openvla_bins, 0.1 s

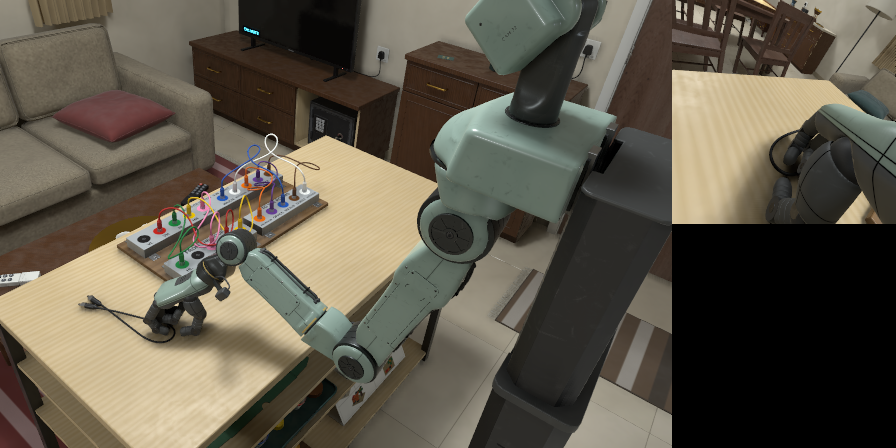R -362 250 1207, -13 89 43, -99 -11 -8, 10, tips 22 36 127, 24 78 131, 8 52 89, -13 48 80. Base. Camera 931, 9 -81 -58

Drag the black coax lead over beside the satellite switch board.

128 128 128 128 128 128 10 128 128 128 128 127 128 128 128 128 128 128 128 128 128 128
